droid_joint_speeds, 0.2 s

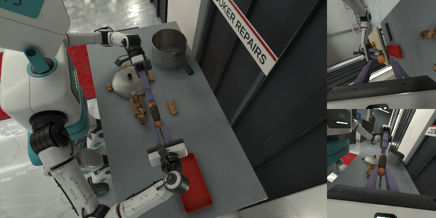R joints 21 58 2 99 -50 88 -70, 416 -240 211, 6 95 -31, 99 -2 15, 26. L joints 60 22 -51 111 -93 54 -115, 414 -137 241, 4 -94 -34, 15 34 -93, 62. Torso joints 268. Base. Camera 301 -604 971, 17 48 -86, 95 -30 2

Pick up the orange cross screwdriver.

[0.00, 0.00, 0.00, 0.01, 0.00, 0.00, 0.00, 1.00, 0.01, -0.33, -0.20, -0.26, -0.20, -0.12, -0.01, 0.55, 0.000, 0.000, 0.000, 0.00]
